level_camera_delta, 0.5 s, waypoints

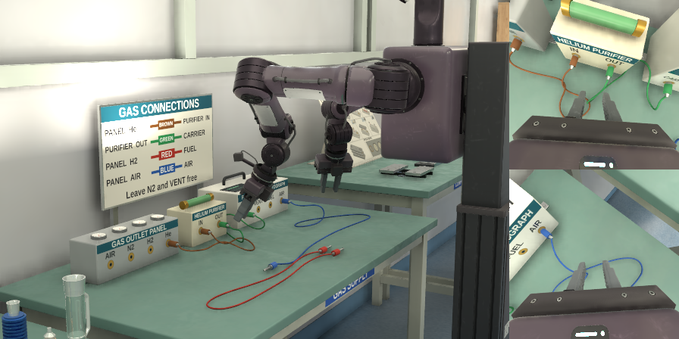R 237 469 2299, -9 91 41, 98 0 21, 31. L -39 485 2000, -46 87 17, 34 0 94, 31. Base. Camera 1307, 0 17 98, 100 0 0

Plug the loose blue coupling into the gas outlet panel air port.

R500500500 L538501411499433496500
